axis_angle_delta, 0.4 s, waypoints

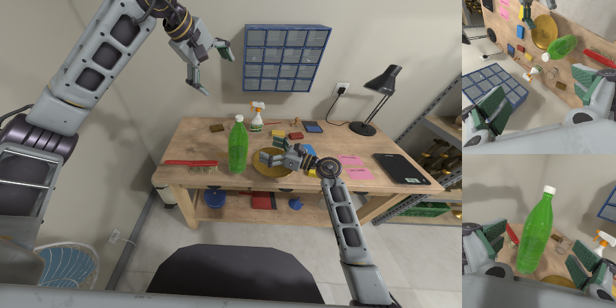R 591 -124 231, 55 83 -10, 83 -56 -1, 112. L 612 73 505, 47 -40 -79, -53 58 -61, 112. Camera 108 4 669, 71 3 -70, 5 -100 0

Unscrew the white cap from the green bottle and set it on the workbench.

right position: 4.0 5.5 -7.1; rotation: -0.33 0.00 -0.94 2.1
left position: 2.8 -3.1 -3.8; rotation: 0.68 0.12 -0.72 22.5
